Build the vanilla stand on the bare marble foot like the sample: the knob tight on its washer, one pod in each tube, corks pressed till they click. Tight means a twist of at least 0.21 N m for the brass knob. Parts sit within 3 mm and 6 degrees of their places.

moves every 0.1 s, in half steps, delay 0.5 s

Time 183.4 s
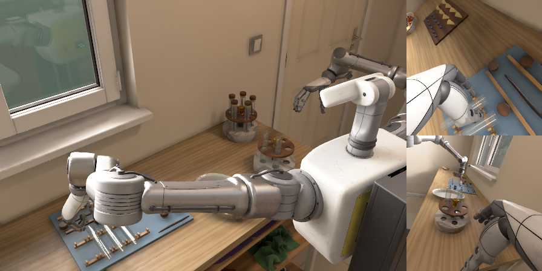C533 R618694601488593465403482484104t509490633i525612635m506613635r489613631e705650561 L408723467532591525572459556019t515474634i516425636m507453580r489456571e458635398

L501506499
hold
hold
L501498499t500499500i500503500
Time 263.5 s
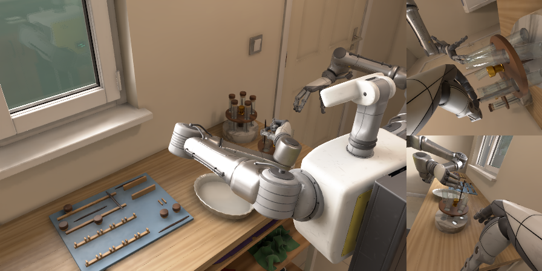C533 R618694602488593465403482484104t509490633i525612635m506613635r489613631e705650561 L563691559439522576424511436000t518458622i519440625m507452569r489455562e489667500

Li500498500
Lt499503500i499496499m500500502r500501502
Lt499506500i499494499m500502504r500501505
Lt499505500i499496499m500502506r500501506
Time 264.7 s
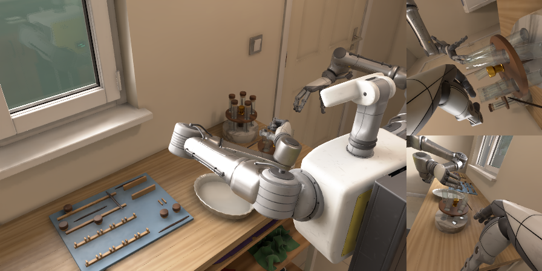C533 R618694602488593465403482484104t509490633i525612635m506613635r489613631e705650561 L563691559439522576424511436004t517464622i519434624m507453579r489457570e489667500

hold
hold
hold
L493482496500498497500t500502500i500499499
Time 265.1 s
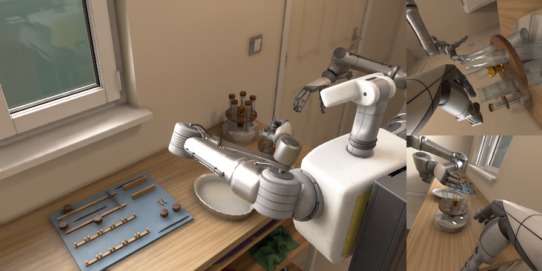C533 R618694602488593465403482484104t509490633i525612635m506613635r489613631e705650561 L563691559439522576424511436004t517464622i519434624m507453580r489457571e489667500

L479470493499496493500
L440474483496488484500e452488461
L402488474493478473500e432506435
L380506468491474466500e416516411
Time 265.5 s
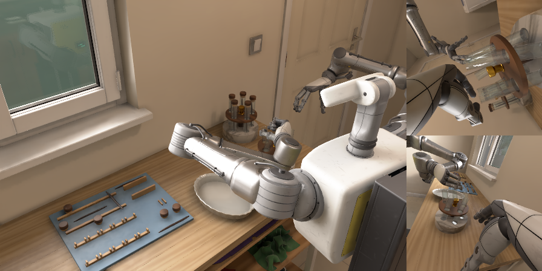C533 R618694602488593465403482484104t509490633i525612635m506613635r489613631e705650561 L563691559439522576424511436004t517464622i519434624m507453580r489457571e489667500

L372520467491472463500e417522399
L372526467491470463500e420518390
L372526467490470465500e427510383
L372526467490472465500e435500377
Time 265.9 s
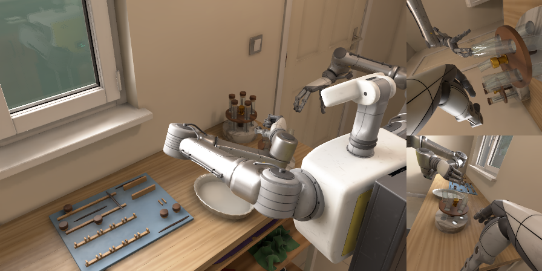C533 R619695602488593465403481484104t509490633i525612635m506613635r489613631e705650561 L552687556436531570431517430006t517466622i519433623m507453580r489457571e481665493

L370526467491472466500e445496373
L370528467493472465500e457486376
L370528467491470463500
L370528467490472465500
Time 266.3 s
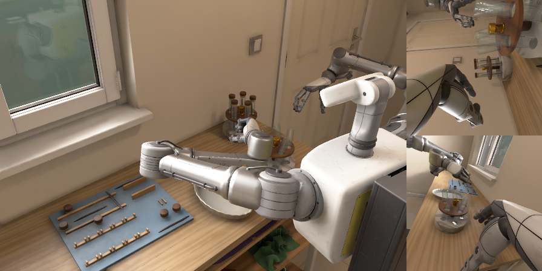C533 R618695602488593465403482484104t509490633i525612635m506613635r489613631e705650561 L522694549435556552455527415006t517466622i519433623m507453580r489457571e464668471

L368526468490472465500
L368528468491472463500e491462401
L368528468491472463500e497458415
L367528467490472465500
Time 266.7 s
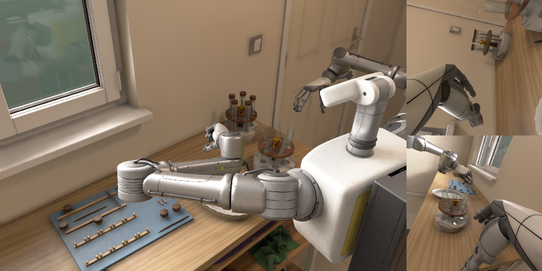C533 R618695601488593465403482484104t509490633i525612635m506613635r489613631e705650561 L499700542442572537477530407006t517466622i519433623m507453580r489457571e454666444

L368528466490472465500
L367528467491470463500
L368530468490472465500
L371530468491472466500
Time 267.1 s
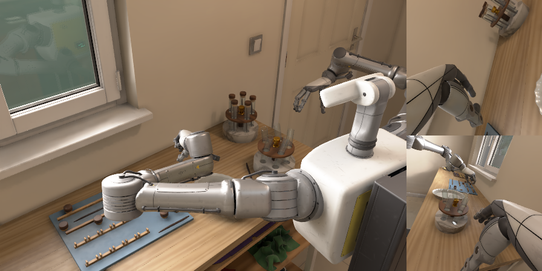C533 R618694602488593465403482484104t509490633i525612635m506613635r489613631e705650561 L469708535459589519507524403006t517466622i519433623m507453580r489457571e452658423

L380530471491474469500
L394536480494478475500e499494518
L414540491494484480500e496506535
L441544503497490489500
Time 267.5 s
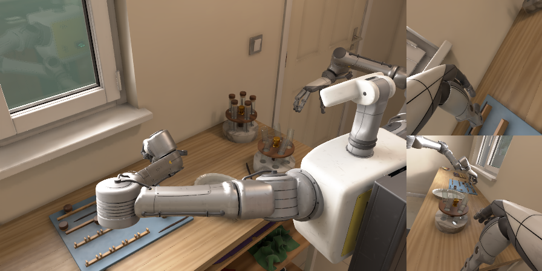C533 R618694601488593465403482484104t509490633i525612635m506613635r489613631e705650561 L446714529479597508528514405006t517466622i519433623m507453580r489457571e452653413

L466544512499494496500
L485536513
L492522509499500501500
L499510504
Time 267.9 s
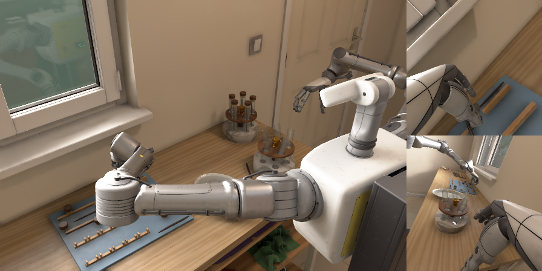C533 R618694601488593465403482484104t509490633i525612635m506613635r489613631e705650561 L424721525498600501544502410006t517466622i519433623m507453580r489457571e452651415

L500502500
hold
hold
hold
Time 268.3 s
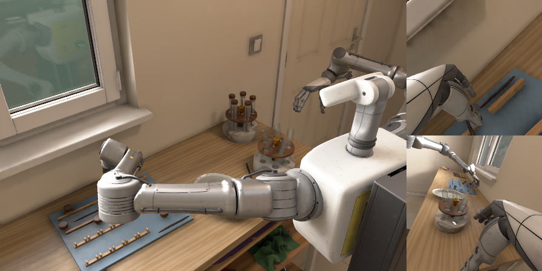C533 R618694602488593465403482484104t509490633i525612635m506613635r489613631e705650561 L419729527501600500546500411006t517466622i519433623m507453580r489457571e452656420

hold
L504500499
hold
L503498500
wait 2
L503506497
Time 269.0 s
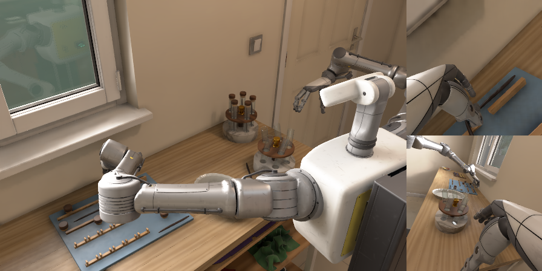C533 R618694602488593465403482484104t509490633i525612635m506613635r489613631e705650561 L419729527500600500546500411006t517466622i519433623m507453580r489457571e452656421

L503514497
L501526499
L499532499500498500500
L500530497
L500522497
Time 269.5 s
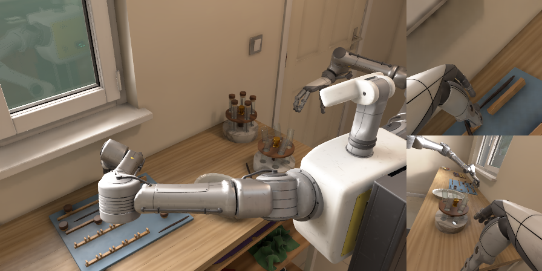C533 R618694602488593465403482484104t509490633i525612635m506613635r489613631e705650561 L419729527500600500546500411006t517466622i519433623m507453580r489457571e452656421

hold
hold
hold
Lt500498501i500502501
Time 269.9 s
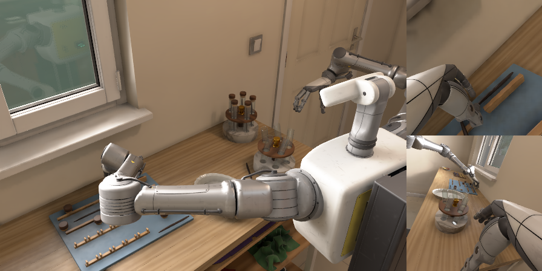C533 R618694602488593465403482484104t509490633i525612635m506613635r489613631e705650561 L419735527501600500547499412006t517466622i519433623m507453580r489457571e452660422

Lt501496501i500504501
hold
Lt501495500i500505500
Lt501494500i500505500
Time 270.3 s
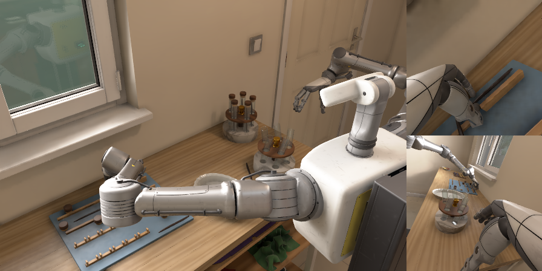C533 R618694601488593465403482484104t509490633i525612635m506613635r489613631e705650561 L419737527500600500547500412006t517466622i519433623m507453580r489457571e452661422

Lt501494500i501505500
Lt501495500i501505500
Lt500498499i500503499
Lt501495497i501505497m500500497r500500497
hold
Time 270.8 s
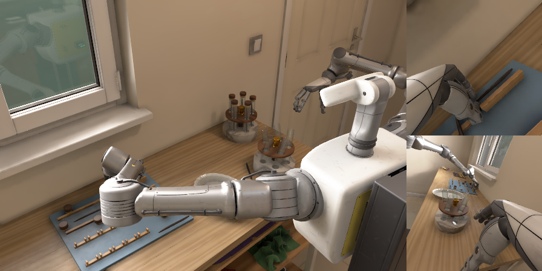C533 R618694602488593465403482484104t509490633i525612635m506613635r489613631e705650561 L419737527500600500547500412000t518461623i519437624m507453580r489457571e452661422

Lt501493497i501506497m500500496r500500497
Lt501493498i500505498m500500497r500500497
hold
Lt501493498m500500497r500500497
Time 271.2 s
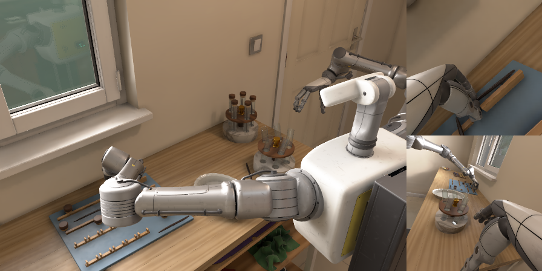C533 R618694601488593465403482484104t509490633i525612635m506613635r489613631e705650561 L419737527500600500547500412000t518458623i519440624m507453580r489457571e452661422

hold
L501500499m500500497r500499497
L501498499m500500497
L501490499
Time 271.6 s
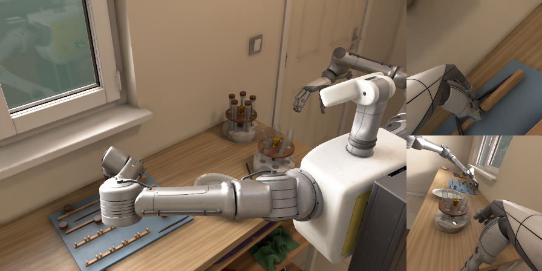C533 R618694601488593465403482484104t509490633i525612635m506613635r489613631e705650561 L419737527500600500547500412000t518458623i519440623m507453575r489457567e452661422

L501478499m500499498r500499499
L501466499
L501456499
L500458497
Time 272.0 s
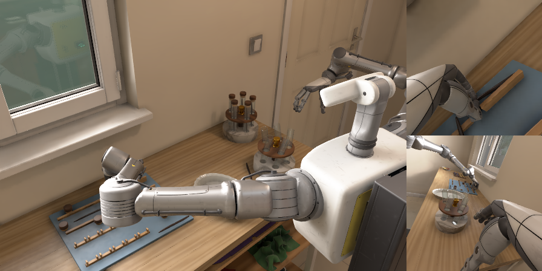C533 R618694601488593465403482484104t509490633i525612635m506613635r489613631e705650561 L419737527500600500547500412000t518458623i519440624m507453572r489456564e452660422

L500470497
L501482499
hold
hold
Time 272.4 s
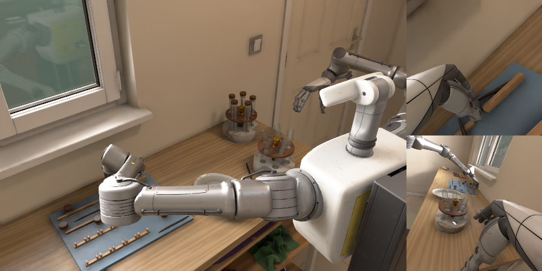C533 R618694602488593465403482484104t509490633i525612635m506613635r489613631e705650561 L419733527500600500547500412000t518457623i519440624m507452570r489455562e452658421

hold
L510482493501500501500
L523462491501502504500
L554438500503506511500
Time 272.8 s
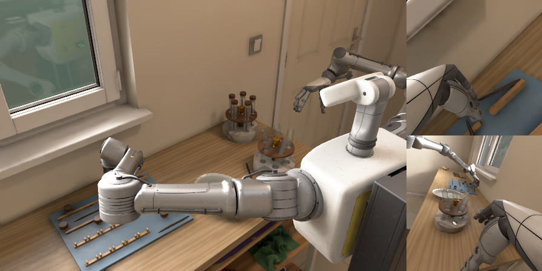C533 R618694602488593465403482484104t509490633i525612635m506613635r489613631e705650561 L419727527500600500547500412000t518457623i519440624m507452570r489455562e452656420

L586424515506512520500e503472489
L611422536507518527500
L621432551507522532500
L625442561509524534500
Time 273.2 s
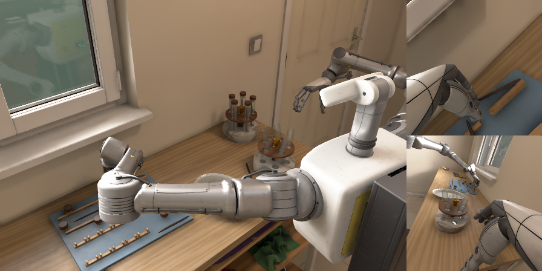C533 R618694602488593465403482484104t509490633i525612635m506613635r489613631e705650561 L420725527500600500547500412000t518457623i519440624m507452570r489455562e452654418

L626444563510524535500
L626444560509524537500e498512574
L626444557509524537500e503510588
L629444551509526537500e506508590
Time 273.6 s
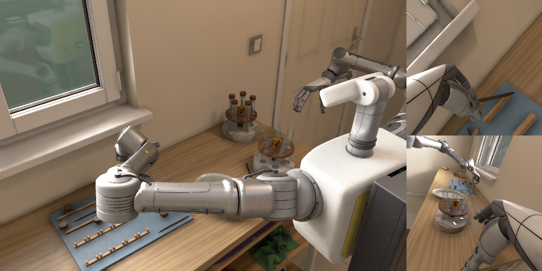C533 R618694601488593465403482484104t509490633i525612635m506613635r489613631e705650561 L437711531484599505538511408000t518457623i519440624m507452570r489455562e452650418

L630446547510526535500e512512596
L630446539510524535500e521502602
L633446533509524537500
L635446526507524535500
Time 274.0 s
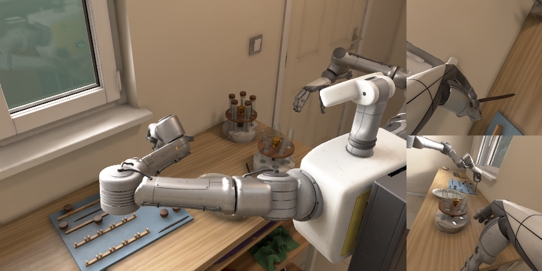C533 R618694602488593465403482484104t509490633i525612635m506613635r489613631e705650561 L462699545461591516517524405000t518457623i519440624m507452570r489455562e452653432

L634444520509524534500
L634448512510522535500e553480611
L634448506510522535500e559470608
L636448502509522534500e567466606
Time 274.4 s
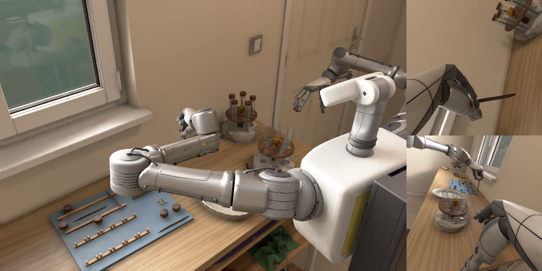C533 R618695602488593465403482484104t509490633i525612635m506613635r489613631e705651561 L488687555443577530493532406000t518457623i519440624m507452570r489455562e456654452

L636452496509522534500e577468601
L636452491509522534500e581458594
L634450486509522534500e594452587
L633448485509522534500e598446577
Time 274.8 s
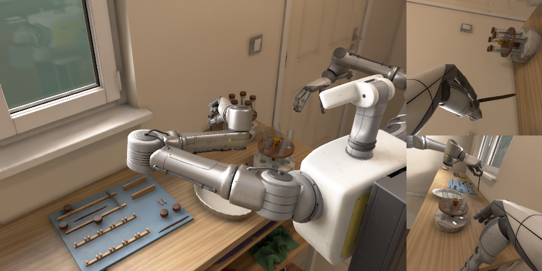C533 R618694602488593465403482484104t509490633i525612635m506613635r489613631e705650561 L515675560432558545470533411000t518457623i519440624m507452570r489455562e466649475

L633450485509522534500e604446569
L631454484507522532500e606444557
L627460485507520532500e604448549
L612480486506518528500e596466539
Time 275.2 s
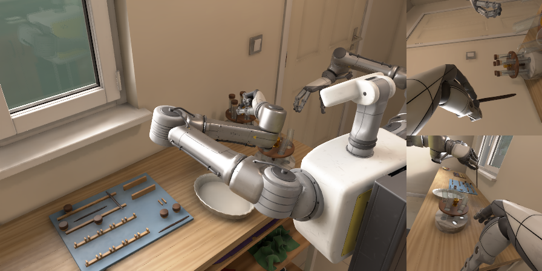C533 R618695602488593465403482484104t509490633i525612635m506613635r489613631e705650561 L547663560428535561446528421000t518457623i519440624m507452570r489455562e484641495

L590504488506516523500e579482531
L551534491504510513500e548508522
L517550494e523526517
L500546497500502500500
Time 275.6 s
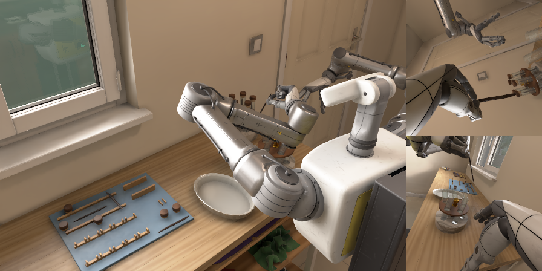C533 R619695602488593465403482484104t509490633i525612635m506613635r489613631e705650561 L571654558432517571431518430000t518457623i519440624m507452570r489455562e506629507

L497530497
L499512496
hold
hold
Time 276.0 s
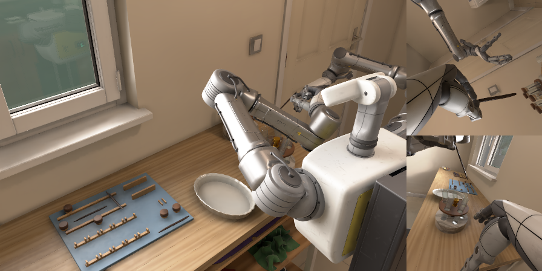C533 R619695602488593465403482484104t509490633i525612635m506613635r489613631e705650561 L587657556437505577423510437000t518457623i519440624m507452570r489455562e518629513

hold
hold
hold
hold
